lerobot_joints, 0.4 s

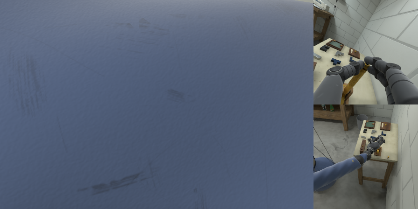R joints 75 54 -99 103 6 17 133, 851 -62 204, 37 92 -14, 83 -26 50, 2, tips 0 -15 177, 15 5 176, -15 16 178. Torso joints 681. Camera 188 -532 509, 74 54 -40, 56 -83 -7
{"j1.pos": 75.2, "j2.pos": 53.8, "j3.pos": -99.3, "j4.pos": 103.1, "j5.pos": 5.8, "j6.pos": 17.5, "j7.pos": 132.9, "grip.pos": 1, "thumb_x.pos": 0.0, "thumb_y.pos": -14.5, "thumb_z.pos": 176.6, "index_x.pos": 15.2, "index_y.pos": 4.6, "index_z.pos": 175.7, "middle_x.pos": -15.2, "middle_y.pos": 15.5, "middle_z.pos": 178.4, "t1.pos": 681.2}

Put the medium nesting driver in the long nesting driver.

{"j1.pos": 75.3, "j2.pos": 53.8, "j3.pos": -99.3, "j4.pos": 103.2, "j5.pos": 5.8, "j6.pos": 17.5, "j7.pos": 132.9, "grip.pos": 45, "thumb_x.pos": 0.0, "thumb_y.pos": -57.0, "thumb_z.pos": 183.9, "index_x.pos": 15.2, "index_y.pos": 50.1, "index_z.pos": 185.3, "middle_x.pos": -15.2, "middle_y.pos": 53.2, "middle_z.pos": 185.0, "t1.pos": 681.2}
